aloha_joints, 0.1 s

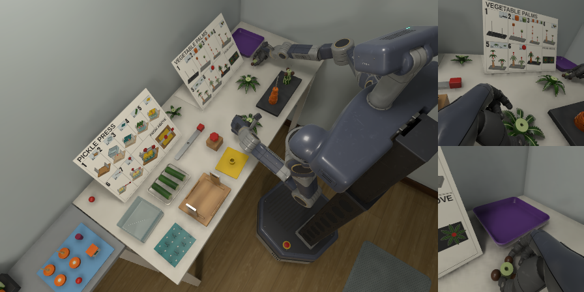R joints 25 71 -111 31 79 -15 71, 761 -256 14, 33 46 -83, 81 -58 0, 22, tips 16 20 124, 16 71 125, 6 44 70, -10 40 63, -21 39 56. L joints 42 -13 -34 113 31 -59 15, 449 93 73, 20 -71 -68, -96 -27 0, 32, tips 15 -14 124, 15 -79 125, 7 -44 74, -10 -40 66, -21 -39 60. Torso joints 638. Base. Camera -77 639 1170, 40 -28 -87, -63 -78 -3
[0.732, -0.222, -0.585, 1.978, 0.546, -1.028, 0.254, 0.34, 0.015, -0.014, 0.124, 0.015, -0.079, 0.125, 0.007, -0.044, 0.074, -0.010, -0.040, 0.066, -0.021, -0.039, 0.060, 0.441, 1.238, -1.935, 0.543, 1.383, -0.265, 1.231, 0.23, 0.016, 0.020, 0.124, 0.016, 0.071, 0.125, 0.006, 0.044, 0.070, -0.010, 0.040, 0.063, -0.021, 0.039, 0.056, 0.638, 0.000, 0.000, 0.000]

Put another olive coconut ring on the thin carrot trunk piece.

[0.732, -0.223, -0.585, 1.979, 0.546, -1.028, 0.253, 0.34, 0.015, -0.014, 0.124, 0.015, -0.079, 0.125, 0.007, -0.044, 0.074, -0.010, -0.040, 0.066, -0.021, -0.039, 0.060, 0.453, 1.258, -1.943, 0.573, 1.356, -0.277, 1.269, 0.08, 0.016, 0.024, 0.124, 0.015, 0.068, 0.125, 0.006, 0.044, 0.068, -0.010, 0.040, 0.061, -0.020, 0.040, 0.055, 0.638, 0.000, 0.000, 0.000]
